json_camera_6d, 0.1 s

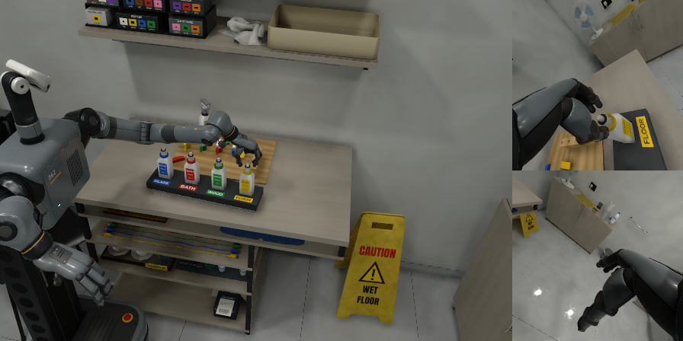R -399 264 1016, -4 79 61, 99 13 -11, 96, tips 17 -13 122, 29 106 123, 6 107 125, -18 107 121. L -34 -30 1745, -1 77 64, -99 9 -12, 38, tips 17 -19 124, 26 -74 125, 6 -74 125, -13 -40 67. Base. Camera 2051, 4 -79 -61
{"right": {"position": [-0.399, 0.264, 1.016], "rotation": [0.162, -0.595, 0.787, 0.986, 0.128, -0.106], "gripper": 0.096, "thumb": [0.017, -0.013, 0.122], "index": [0.029, 0.106, 0.123], "middle": [0.006, 0.107, 0.125], "ring": [-0.018, 0.107, 0.121]}, "left": {"position": [-0.034, -0.030, 1.745], "rotation": [0.149, 0.633, -0.760, -0.989, 0.091, -0.118], "gripper": 0.038, "thumb": [0.017, -0.019, 0.124], "index": [0.026, -0.074, 0.125], "middle": [0.006, -0.074, 0.125], "ring": [-0.013, -0.040, 0.067]}, "base": [0.000, 0.000, 0.000]}

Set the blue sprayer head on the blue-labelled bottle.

{"right": {"position": [-0.399, 0.264, 1.016], "rotation": [0.162, -0.595, 0.787, 0.986, 0.128, -0.106], "gripper": 0.096, "thumb": [0.017, -0.013, 0.122], "index": [0.029, 0.106, 0.124], "middle": [0.006, 0.107, 0.125], "ring": [-0.018, 0.107, 0.121]}, "left": {"position": [-0.035, -0.045, 1.744], "rotation": [0.136, 0.634, -0.762, -0.991, 0.083, -0.107], "gripper": 0.038, "thumb": [0.017, -0.019, 0.124], "index": [0.026, -0.074, 0.125], "middle": [0.006, -0.074, 0.125], "ring": [-0.013, -0.040, 0.066]}, "base": [0.000, 0.000, 0.000]}
